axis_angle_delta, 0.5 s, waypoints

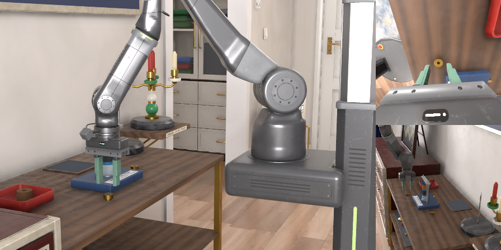R 501 178 56, 0 0 -100, 100 0 0, 42. Base. Camera -297 1435 476, 40 -90 -18, -91 -41 0

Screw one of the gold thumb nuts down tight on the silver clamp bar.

position: 0.0 0.0 -4.0; rotation: -0.12 0.97 0.20 0.1
base: 0.0 0.0 0.0
